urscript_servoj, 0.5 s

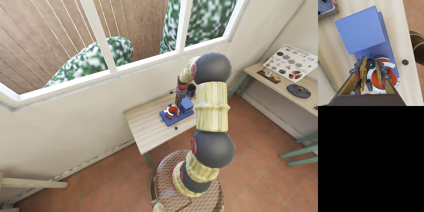R joints 24 13 35 91 0 41 77, 538 -223 145, 0 -1 -100, -98 18 0, 23. Torso joints 257. Camera 47 161 920, 55 -23 -80, -38 -93 0
servoj([0.4128, 0.2209, 0.6099, 1.5841, -0.0082, 0.7165, 1.3491])
rq_move(210)
set_torso([0.257])

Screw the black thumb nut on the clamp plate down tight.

servoj([0.4150, 0.2175, 0.6099, 1.5869, -0.0009, 0.7123, 2.5273])
rq_move(219)
